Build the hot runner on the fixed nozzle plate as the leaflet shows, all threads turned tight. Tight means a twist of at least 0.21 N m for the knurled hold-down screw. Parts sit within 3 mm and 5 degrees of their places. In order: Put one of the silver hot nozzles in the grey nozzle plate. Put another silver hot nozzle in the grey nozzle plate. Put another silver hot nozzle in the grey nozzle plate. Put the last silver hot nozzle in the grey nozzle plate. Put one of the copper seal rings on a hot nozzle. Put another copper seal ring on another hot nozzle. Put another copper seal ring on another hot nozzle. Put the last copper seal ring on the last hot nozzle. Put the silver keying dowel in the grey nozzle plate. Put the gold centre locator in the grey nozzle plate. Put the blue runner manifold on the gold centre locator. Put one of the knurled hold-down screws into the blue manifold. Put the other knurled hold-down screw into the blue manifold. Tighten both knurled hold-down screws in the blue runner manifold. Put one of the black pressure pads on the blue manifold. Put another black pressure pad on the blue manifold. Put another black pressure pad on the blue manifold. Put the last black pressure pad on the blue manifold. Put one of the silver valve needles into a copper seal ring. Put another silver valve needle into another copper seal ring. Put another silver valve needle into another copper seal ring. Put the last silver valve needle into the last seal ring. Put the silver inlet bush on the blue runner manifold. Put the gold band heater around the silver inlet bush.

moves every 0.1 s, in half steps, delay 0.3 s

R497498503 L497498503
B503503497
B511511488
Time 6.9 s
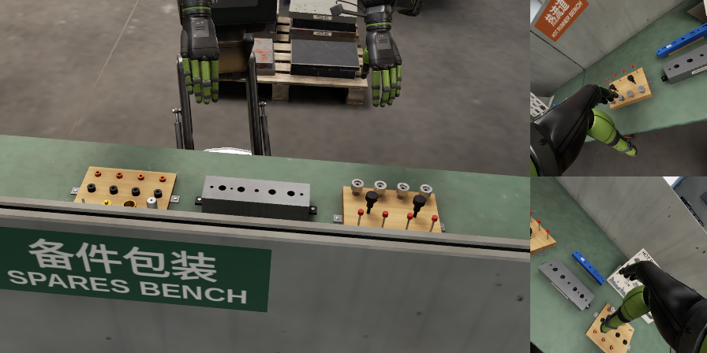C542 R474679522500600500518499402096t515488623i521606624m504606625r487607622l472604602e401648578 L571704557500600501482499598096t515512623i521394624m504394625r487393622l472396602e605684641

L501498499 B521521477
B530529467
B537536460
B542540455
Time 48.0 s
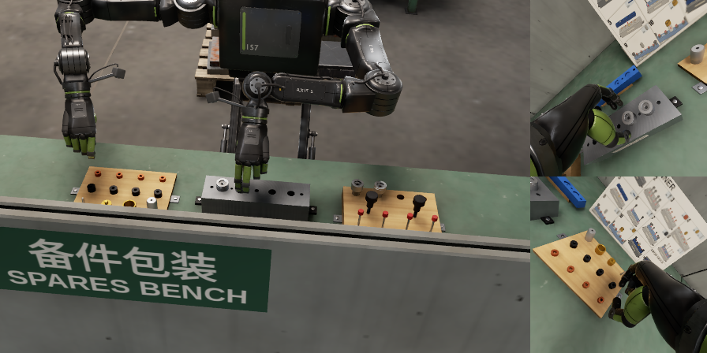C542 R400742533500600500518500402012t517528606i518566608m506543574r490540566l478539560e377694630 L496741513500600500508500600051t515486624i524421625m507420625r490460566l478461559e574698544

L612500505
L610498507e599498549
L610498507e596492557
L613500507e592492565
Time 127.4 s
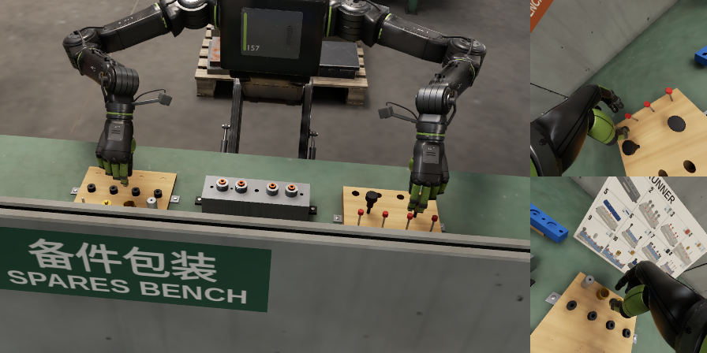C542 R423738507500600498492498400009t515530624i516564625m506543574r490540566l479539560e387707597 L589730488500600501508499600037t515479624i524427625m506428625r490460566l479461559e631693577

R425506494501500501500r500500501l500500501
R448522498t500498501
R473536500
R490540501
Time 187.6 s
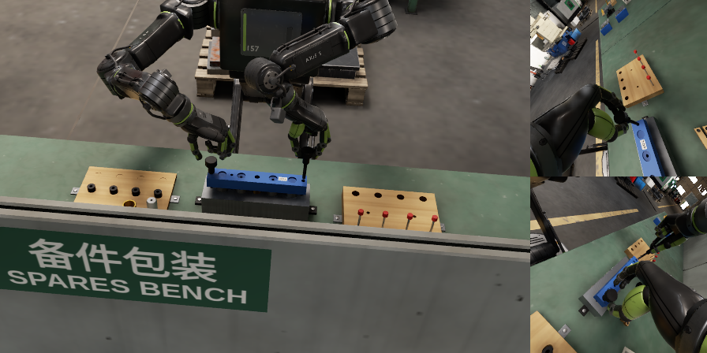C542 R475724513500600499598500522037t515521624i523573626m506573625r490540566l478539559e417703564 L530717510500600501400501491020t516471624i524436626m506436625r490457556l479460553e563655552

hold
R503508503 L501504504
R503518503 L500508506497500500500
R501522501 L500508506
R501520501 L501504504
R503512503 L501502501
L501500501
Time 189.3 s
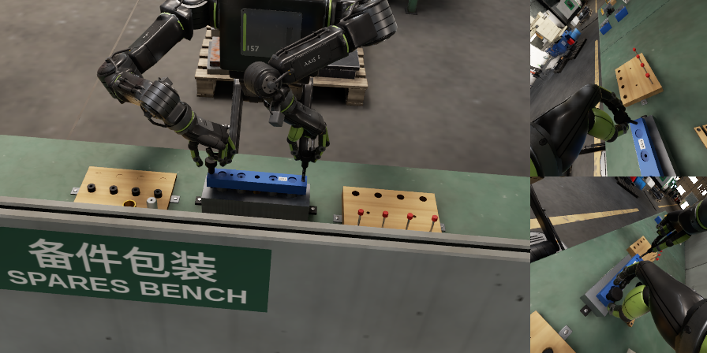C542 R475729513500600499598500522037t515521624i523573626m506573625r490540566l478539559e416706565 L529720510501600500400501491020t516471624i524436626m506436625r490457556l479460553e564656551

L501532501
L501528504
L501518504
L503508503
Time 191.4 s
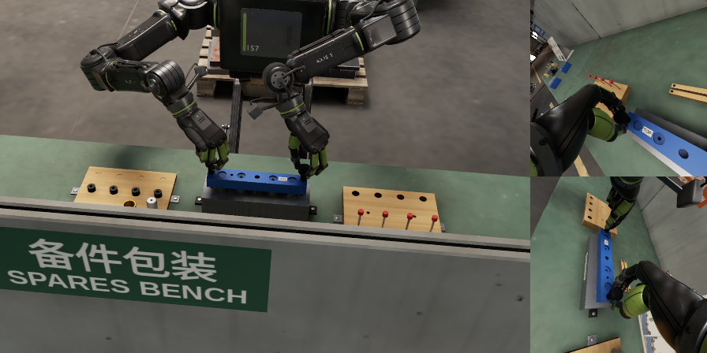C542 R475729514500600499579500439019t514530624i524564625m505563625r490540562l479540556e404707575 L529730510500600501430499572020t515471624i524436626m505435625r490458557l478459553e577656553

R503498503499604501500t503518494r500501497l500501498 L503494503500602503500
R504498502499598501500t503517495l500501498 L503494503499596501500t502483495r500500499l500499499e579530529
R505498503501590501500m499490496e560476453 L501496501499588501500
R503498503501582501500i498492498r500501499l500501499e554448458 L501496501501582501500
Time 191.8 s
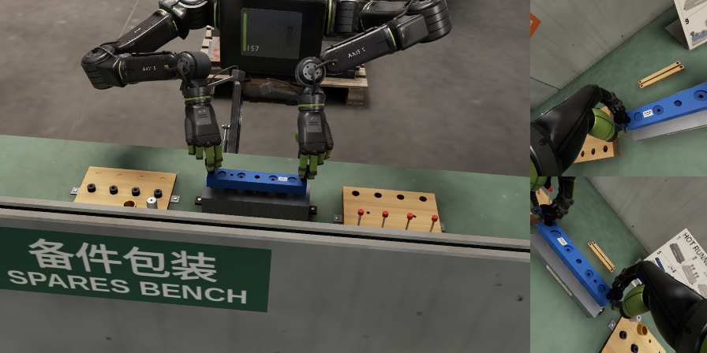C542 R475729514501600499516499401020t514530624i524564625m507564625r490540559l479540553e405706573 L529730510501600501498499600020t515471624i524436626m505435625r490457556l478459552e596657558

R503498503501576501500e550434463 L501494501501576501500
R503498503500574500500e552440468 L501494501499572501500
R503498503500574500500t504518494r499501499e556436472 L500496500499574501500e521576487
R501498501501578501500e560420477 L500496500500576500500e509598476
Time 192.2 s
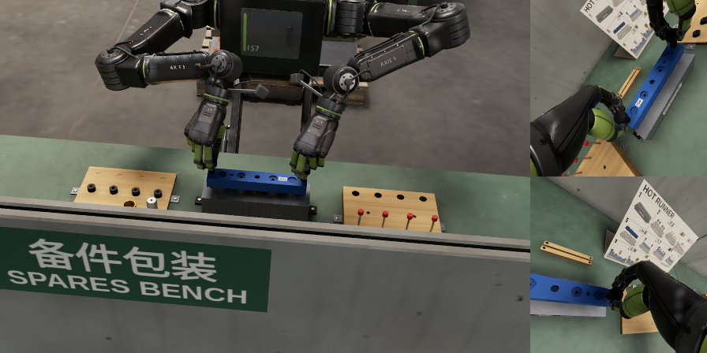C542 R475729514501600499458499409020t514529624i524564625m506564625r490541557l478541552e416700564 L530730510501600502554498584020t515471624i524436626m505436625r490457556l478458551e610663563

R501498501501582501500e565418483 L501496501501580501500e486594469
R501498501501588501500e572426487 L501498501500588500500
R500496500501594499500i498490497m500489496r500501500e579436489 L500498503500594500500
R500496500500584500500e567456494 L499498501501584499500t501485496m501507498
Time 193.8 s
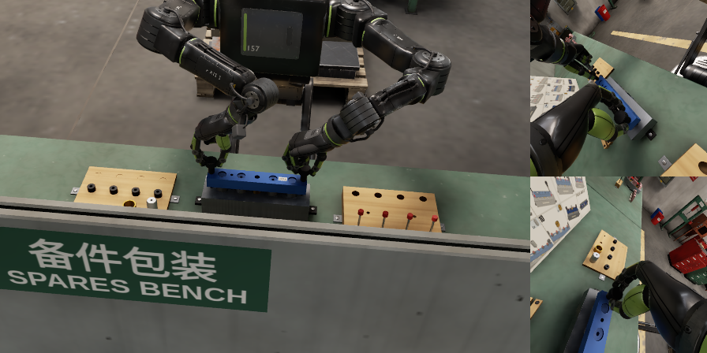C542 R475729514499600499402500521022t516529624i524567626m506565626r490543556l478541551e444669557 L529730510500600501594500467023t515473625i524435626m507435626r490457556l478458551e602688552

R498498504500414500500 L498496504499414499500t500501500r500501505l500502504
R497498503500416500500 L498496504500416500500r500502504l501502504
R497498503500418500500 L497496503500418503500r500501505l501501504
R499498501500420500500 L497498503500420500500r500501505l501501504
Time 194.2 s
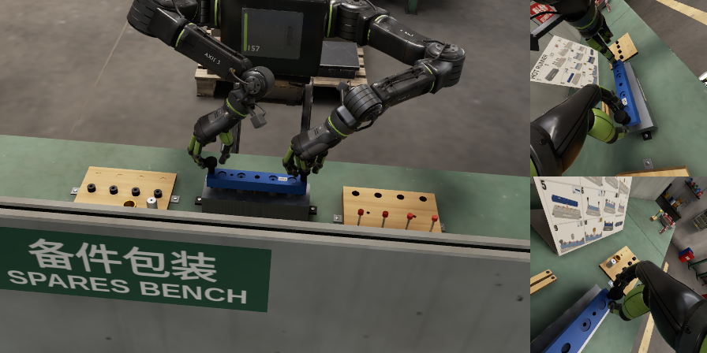C542 R476729514500600499405499469030t516525624i523570626m506569626r490543556l478541551e440661561 L530730510501600501598499518032t515477625i524430626m507430626r490459559l478460554e611685557

R499498501500420500500t499499500m500501500r500499502l500499501 L498498504500420500500r500499503l500499503
R497498503500416500500r500498506l501498505 L497498503500414500500r500500502l500500502e480492486
R496500504500418500500 L497496503500416500500r500500501
R497500503500434500500l500500504e443516532 L496496501500432500500
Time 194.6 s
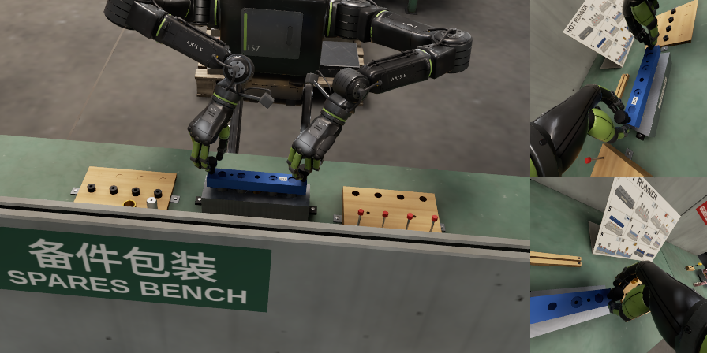C542 R476729514500600499441499419030t516525624i523570626m506569626r490543556l478541551e426660566 L530730510501600501570499571032t515477625i524430626m507430625r490460565l479461558e615679561

R499498501500454500500r500500502l500500502 L499498501500452500500
R499496501500476500500r500500502l500499502 L501498501499474499500
Rr500500502l501499503
Rr500500502l501500502
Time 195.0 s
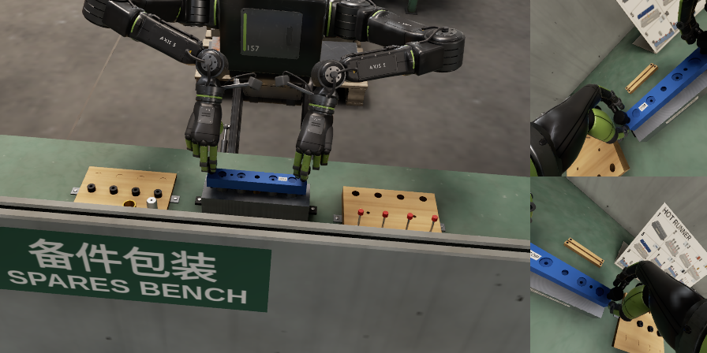C542 R475729514499600499492499400031t515524624i523570626m506570626r490541562l478540556e412663573 L529730510500600501522499598032t516477625i524430626m507430625r490460566l479461560e609676558

Rr500500502
R499500501500500500500l500500501
R499500501500494500500 L500498500503494500500
R499498501500484500500 L503498500503482500500
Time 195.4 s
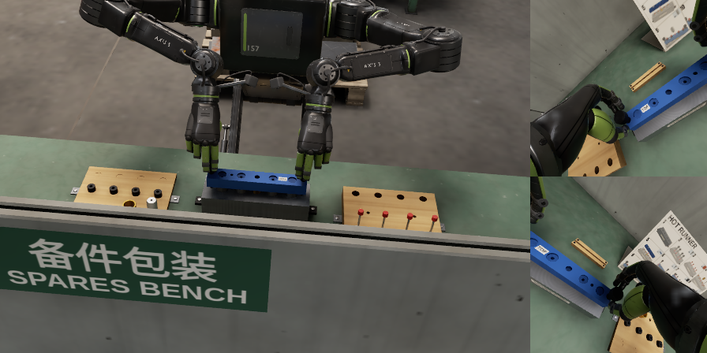C542 R475729514500600499499499400031t515524624i523570626m506570626r490541565l479539559e409664575 L530730510500600500515500599032t515477625i524430626m507430625r490460566l479461560e607676557

R499498501501466499500 L503498500500466500500
R499498501501450499500e472514520 L499498501499450499500
R499498501499436499500 L497498503499436499500
R500496503499428499500 L497498503499428499500e434486473
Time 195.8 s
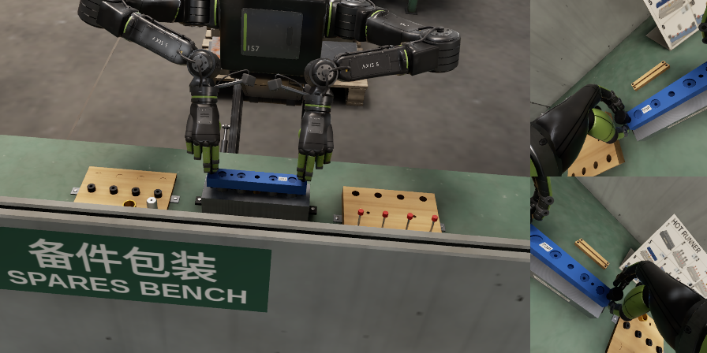C542 R475729514499600499508499400031t515524624i523570626m506570626r490541566l478539560e408665576 L530730510500600502505498600032t515477625i524430626m507430625r490460566l479461560e606675556

R499498501500426500500 L499498501501426499500
R500498500500426500500 L500498503501426499500e432486480
R503498500500424500500e492568485 L500500503501424499500e426466488
R501496501497418500500e503580476 L500498503499420499500e418448498
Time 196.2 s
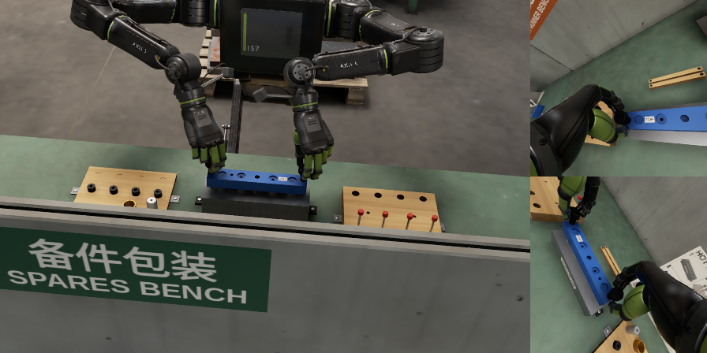C542 R475729514500600500554500416032t515524624i523570626m506570626r490541566l478539560e402669580 L529730510500600501458499591032t516477625i524430626m507430625r490460566l479461560e595673551

R497500503500414500500 L501496501499416499500e415448503
R500498503500410500500 L500496500499412499500e425476500
R504496502497414500500 L500496500500416500500
R506498500499430501500 L503500503500432500500e455512494
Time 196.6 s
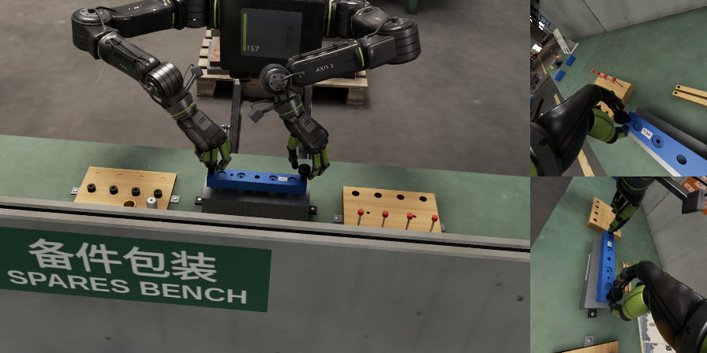C542 R475729514500600499592500460032t515524624i523570626m506570626r490541566l478539560e400681577 L529730510500600502414500551032t516477625i524430626m507430625r490460566l479461560e579666549

R504500502500452500500 L504498502500454500500e464496502
R503498503500478500500 L503496503500478500500
hold
hold
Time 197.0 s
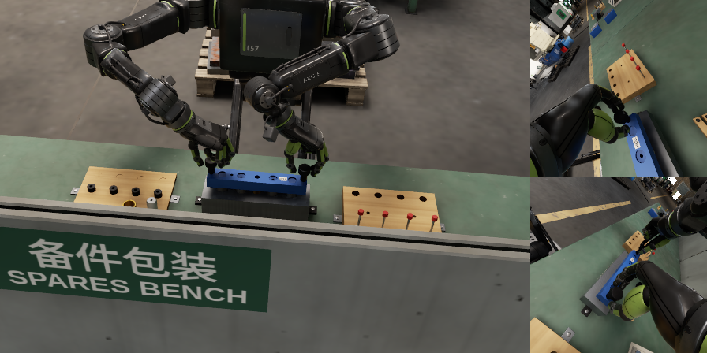C542 R475729513500600499599500517032t515524624i523570626m506570626r490541566l478539560e409687569 L529730510500600501400500497032t516477625i524430626m507430625r490460566l479461560e566664548

R501498501
hold
hold
hold
L503498500
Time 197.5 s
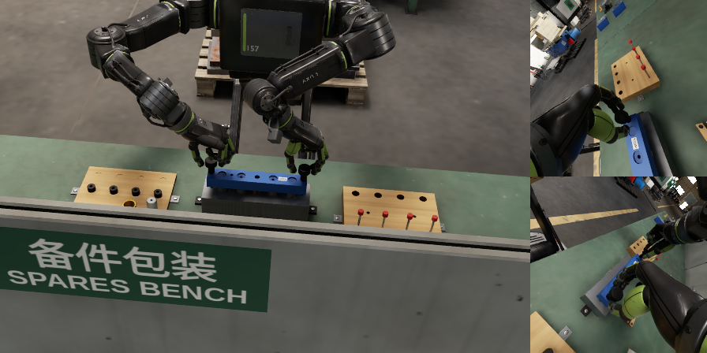C542 R475729514500600499598500522032t515524624i523570626m506570626r490541566l478539560e411688567 L529730510500600502400501491032t516477625i524430626m507430625r490460566l479461560e564663548

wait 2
R503498500t500501501i500497500m500497500 Lt499496500i500504500m500503500
R503498500500502500500t500504501i500494500m500494500 L504498502500502500500t499494500i500507500m500505500
R503498503500506500500t500504500 L504498502499508501500t500494500m500505500
R501498504500514500500t500506500i500494500m500495500 L501498501499514501500t500495500i500505500m500505500
R501498501499532501500t501508498i500496499m500497498 L500498503500532500500t501492498i499503499m500502499r500500499l500500499
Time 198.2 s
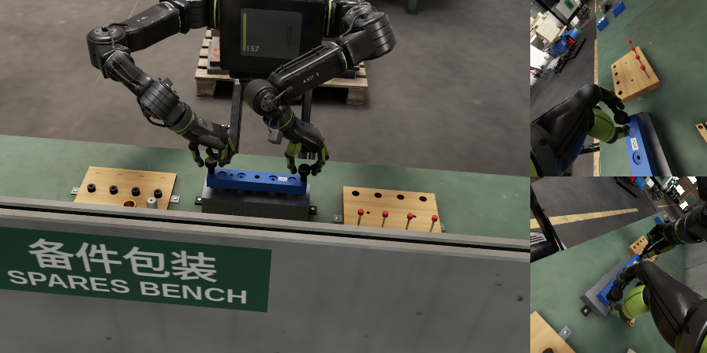C542 R475729513500600499598500522031t515524624i523570626m506570626r490541566l478539560e411688567 L529730510500600502400500491031t515476625i524430626m507430625r490460566l479461560e564664548

R501498501499550501500t502518494i499492497m500492496r500500498l501501498 L501498504500552500500t501485495i498507497m499505497r500500497l501500497
R500498503500572500500t504527490i498488495m500488494r500500497e458480537 L503498503500572500500t501484495i498507497m499506497e539478511
R501498504500590500500t503518494i499491497m500492497l501500497e459462541 L504498502500588500500t500486495r500500497
R502496506499588499500r500500497l501500497e469452538 L504496502500588500500t500481494i499510497m500508497r500500497l501500497
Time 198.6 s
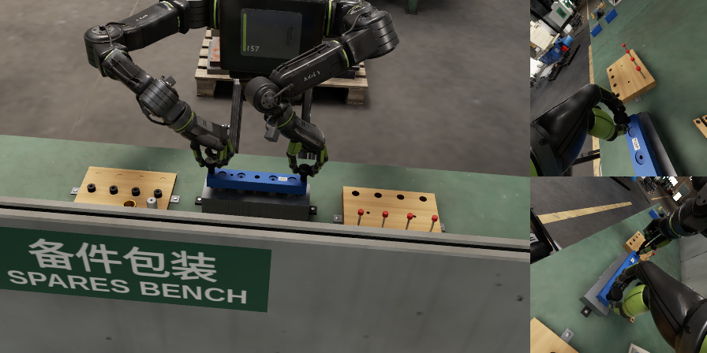C542 R475729513500600499600500509023t514527625i524565626m506564626r490541566l478539560e409687569 L529730510500600501400500505022t515472625i524436626m506434626r490460566l479461560e566662549

R504496504499580499500t504521493i498488496m499490496r500500497 L504496502499580501500t500477492i499512496m500509496
R504496504500576500500t505523492i498487496m499489495l500500498 L504496502499576501500t500475491m500510496r500500497
R504496504500574500500t505524492r500500497l500500498 L506496500500574500500i498512496r500500497l500500498e564500518
R504496502500574500500i498487496l500500498e519454497 L506496500500574500500t500475491m500510496l500500498
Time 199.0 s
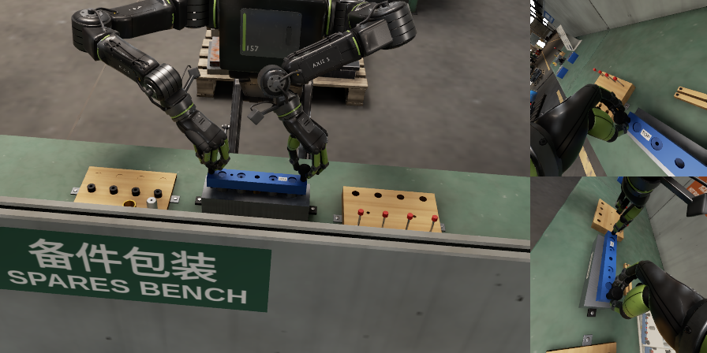C542 R475729513499600499591500458020t514530624i524565625m506564625r490541563l479539557e400680577 L529730510501600502416500554021t516471624i523436625m505435625r490460563l479461557e577658552

R504496504500578500500t506523492r500501497l500501498 L506496500499576501500r500499497
R505496503500584500500t506522492m500490496l500501498 L506496500500582503500t499476492i498511497l500499498
R504498502500588503500t506521493r500501498l500501498e555466465 L507496499500586503500e576526529
R504496502500588503500i497488496r500501498 L507496499499586501500t499478493m500509497r499499499
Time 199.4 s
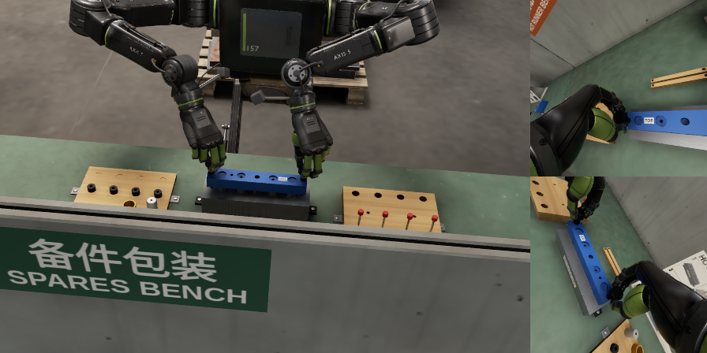C542 R475729514500600499547499412019t513530624i525565625m506563624r490541559l479539554e401671579 L529730510501600502466499594019t516471624i524437625m506436624r491460559l479461554e591657555

R506496500500586503500t505520493m500491496l500501499 L507496499499584501500t498479493i499510497m500508497l500499499
R506496500500582500500m500491497r500501499e573482459 L506498498501580501500t498481494r499499499
R504496502500578500500 L504498499501574501500t497483494i498510497m500508497r500498499
R504496502500574503500 L503498497500572503500t497484495i498509497m500507497l500499500
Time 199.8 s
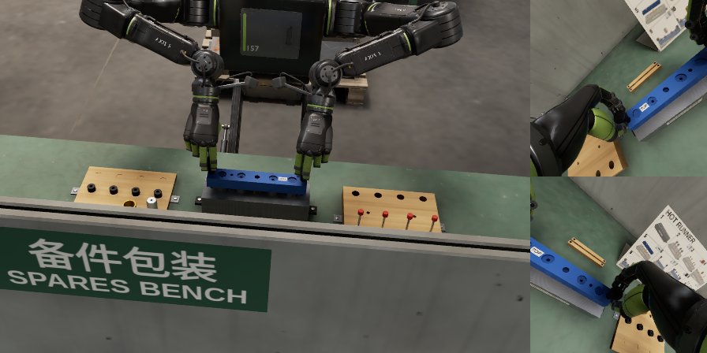C542 R475729514501600499485499401019t514530624i524565625m506563624r490542557l478541552e411664573 L529730510501600501529499596020t516470624i524436626m506436625r490459557l479460552e606663561

R504496499500574503500 L503498497500574503500i498508497e513566488
R504496499501578501500 L503498497501576501500t497484495e501586477
R504496499500582500500 L502498496501580501500t498483495e483592469
R504496499500590500500e567514476 L500500497501590501500t498482494i498510497m500508497
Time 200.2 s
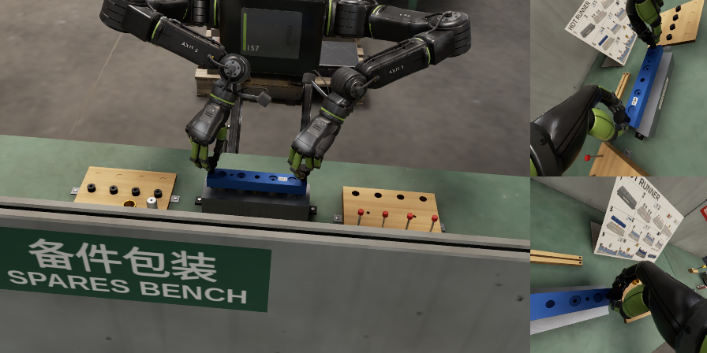C542 R475730514501600499433500426020t514530624i523565625m506563625r490542556l478541551e425662566 L529730511501600501577498564020t515471624i524436625m506435625r490458556l478459551e613670563

R503496500500596500500e573504480 L500500497501594501500t498480493
R503496500500582500500t506519494r499501500 L499498499501582501500i498511497m500509497
R503496500500560500500e543504491 L499498499501560501500t498479493
R503496500501532499500 L497498500501532501500
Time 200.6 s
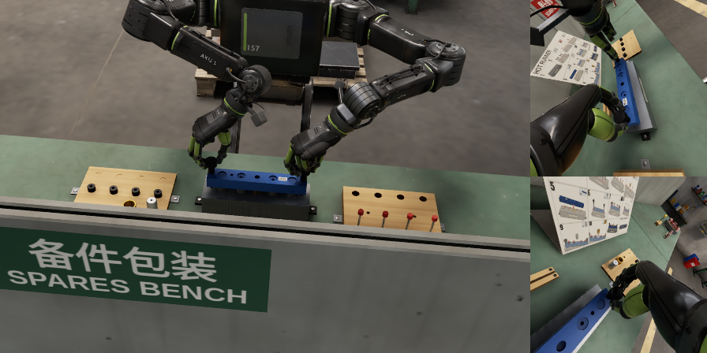C542 R475730514500600499402500479020t514530624i523565625m506563625r490542556l478541551e438664560 L530730510501600501600499507020t515471624i524436625m506435625r490457556l478459551e610687557

Li498512496m500510496
hold
R503496500500500500500 Lt497480493
hold
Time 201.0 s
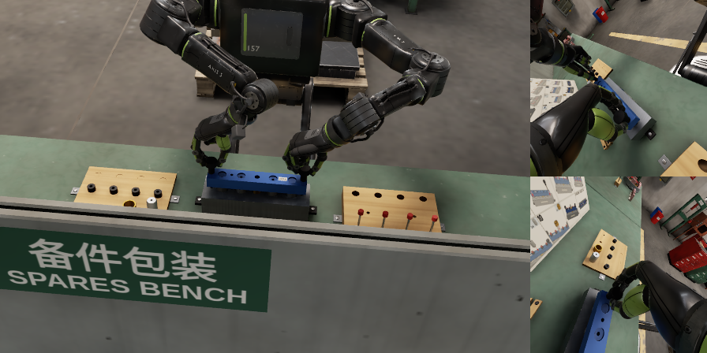C542 R475730514500600499403500525020t515530624i523565625m506563625r490543556l478541551e447665558 L530730510500600501592501462020t515470624i524436625m506435625r490457556l478459551e601689551

Rt503515495i499490497m500493497 L497498500501498499500t498485496i499508498m500507498
R501496499501494499500t501505499i500497499m500498499 L497498500501492499500t500495499i500503499m500502499
R501496499501484499500t500499500i500501500m500501500 L497498500500484500500t500501500i500499500m500499500
R500496500500464500500t500497500i500503500m500503500 L499498499500464500500t500503500i500496500m500497500
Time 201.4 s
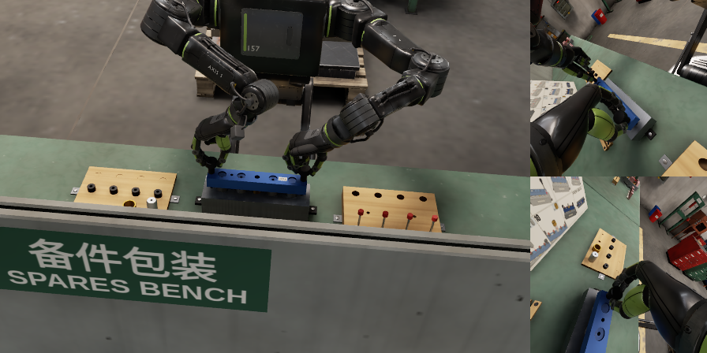C542 R476730514499600499403500526020t515530624i523566625m506563625r490543556l478541551e447665558 L530730510500600501592501461020t515470624i524436625m506435625r490457556l478459551e601689551

R500496500500444500500t500496500i499504500m500504500e477476513 L499498499501444499500t500504500i499495500m500496500
R501496501500422500500 L500498500501422499500
R500496503500408500500i500501500 L500496503500410500500m500499500
R497496505500410500500i500499500e440480526 L500496506499410501500e540466534
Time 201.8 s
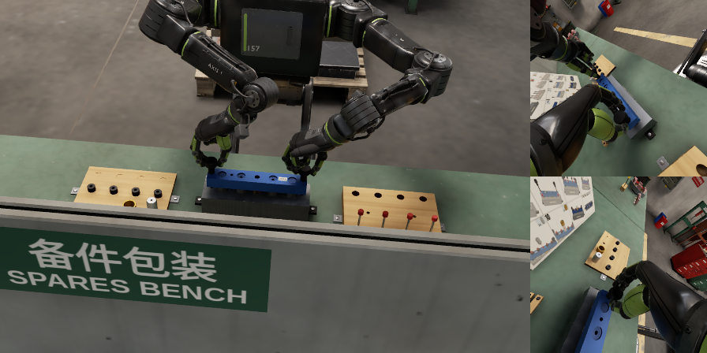C542 R476730514500600499401500513024t515528624i524568625m505566625r490543556l478541551e446664559 L530730510500600501597500474024t515473624i525434625m506433625r490457556l478459551e604689553

R497496505500418500500 L498496504499416501500r500500501l500500501
R497498503500420500500t500499500m501501500r500498503l500499501 L498496504500420500500r500500503l500500503
R499500501500422500500r500499503l501498505e434500529 L499498501501420501500m500499500r500501503l500501503e496462504
R497500503500422500500t500499500i501500500r500498506 L499498501500420500500r500501503
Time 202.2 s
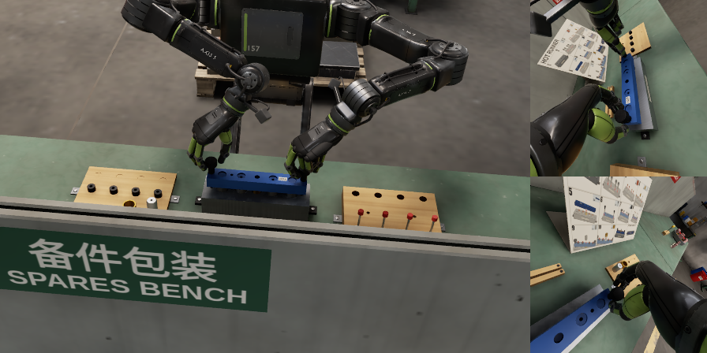C542 R476729513500600499413499451029t515526624i523570625m505569625r490543556l478541551e435658564 L530730510501600501593499536030t515475624i524431625m506431625r490457556l478459551e614684560

R497498503500416500500 L499498501500416500500r500503504l501503503e468466485
R497498503500410500500r500500502 L499498501500410500500r500502504l501502503
R497498503500410500500r500500502l500500502e432526538 L497496503499408499500r500502504l501501503e438470469
R497500503501414499500r500500502e448518535 L497498503500412497500r500500502
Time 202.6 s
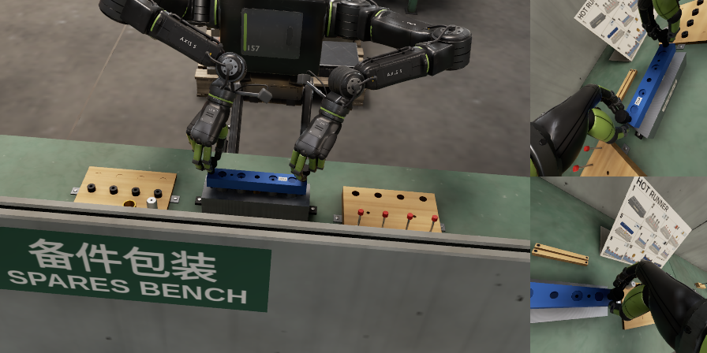C542 R476729514500600499456499410030t515525624i523569625m506570625r490542560l478540555e421658570 L530730510500600501556499583030t515476624i524431625m506430625r490458559l478459554e614676561

R499498501501418499500 L499498501501416499500r500500502l500500502
R499498499499424499500r500500502l500500502e468524518 L500498500501420499500r500500502
R499498499499428499500 L500498503501426499500r500500502l500500502
R500498500500428500500r500500502e478564493 L500500503501428499500e430494479
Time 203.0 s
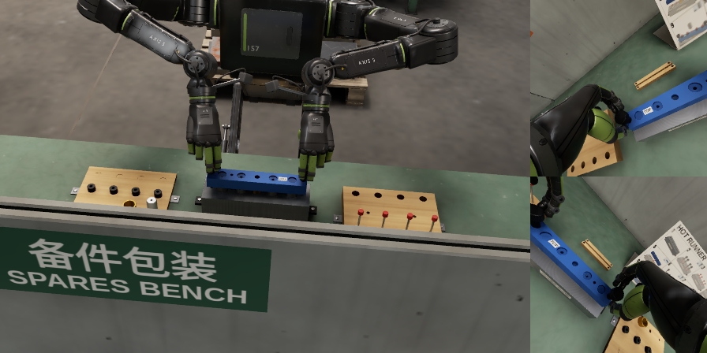C542 R475729514499600499522500402030t515525624i524569625m506570625r490541563l478539557e407662578 L530730510500600501493499600030t515476624i524431625m506430625r490460564l479461557e602670555

R501498501500426500500r500499501l501500501e484592482 L500500503501424499500e429490483
R500500500500422500500e500598473 L499498501500422497500e424472492
R500498500500414500500e521588463 L500498503499416499500e416464499
R500498503501404501500 L501496501500406500500e419478499
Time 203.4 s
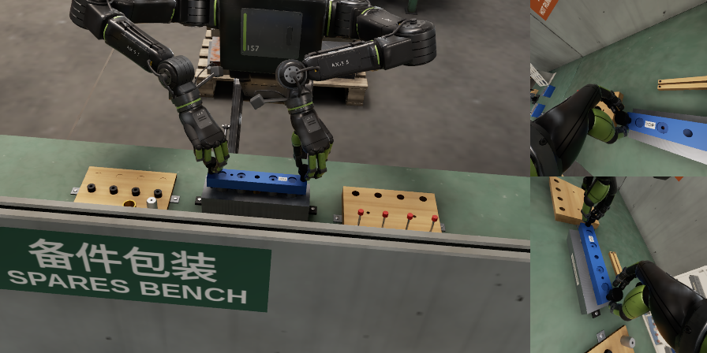C542 R475729514500600499571499429030t515525624i524569625m506570625r490541565l478539559e401671580 L530730510500600501440499580030t515476625i524431625m506430625r490460566l479461559e588668550

R503498503500410500500 L501496501500410500500
R506496500500428500500 L501498501500430500500
R504498502499454501500 L503500503500456500500
R503498503499480501500 L503498503500482500500
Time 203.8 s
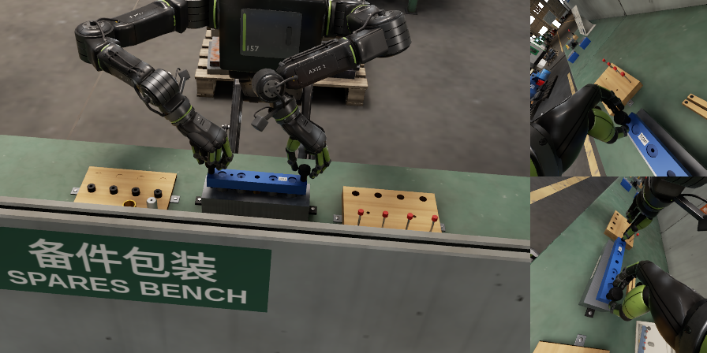C542 R474729514500600500599500486030t515525624i524569625m506570625r490540566l479539560e404688572 L530730510500600501404500527030t515476625i524431625m506430625r490460566l479461560e571662549

hold
hold
hold
R501498501500502500500t500504500i500495500m500495500 L501498501t500494500i500505500m500504500
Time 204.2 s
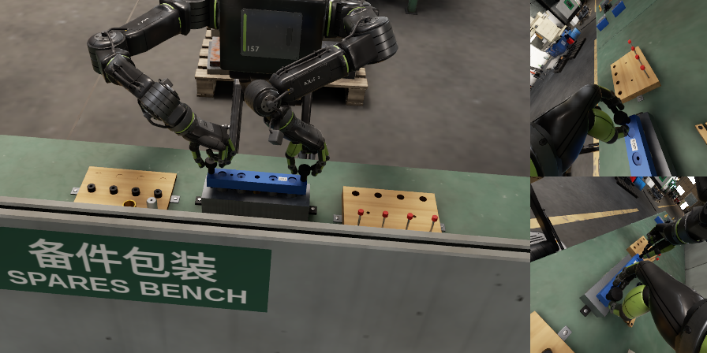C542 R475730513500600499597500523030t515525624i524569625m506570625r490540566l479539560e411690567 L530730510500600501400500491030t515476625i524431625m506430625r490460566l479461560e565665548

R501498501500504500500 L503498503500504500500
R500498503500508500500i500495500m500495500 L501498504500508500500i500505500m500504500
R501498504500514500500i499499500m500499500 L503498503499514501500t500500499i500501500m500504500e503490503
R501498504500532500500t502517495i498492497m500493496r500500498l500500498 L503498503499530501500t500493498i500504499m500502499
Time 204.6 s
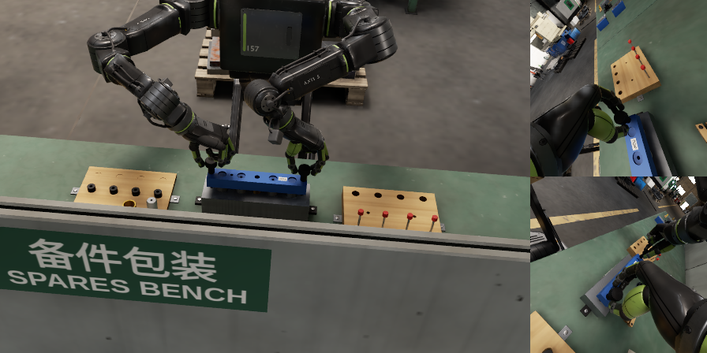C542 R475729514500600499598500522027t515526624i524567625m506568625r490540566l479539560e411690567 L529730510500600502400500491026t515473625i524433625m506432625r490460566l479461560e565665548

R500498503499550501500t504531488i498485494m499486493r500500497 L503498503500550500500t502478493i499511497m500508497r500499498l500499498
R501498501499572501500t505535485i498483493m499484492l501500497e457480538 L501496501500574500500t502474491i498512496m500508496r500500497l501500497
R501496501500590500500i498482494m499483493r500500497 L503496500500590500500t501476492l501499497
R501496501499592499500r500500497l501501497e467458538 L504496502500590500500i498512496m500509496r500500497l501499497e561480515
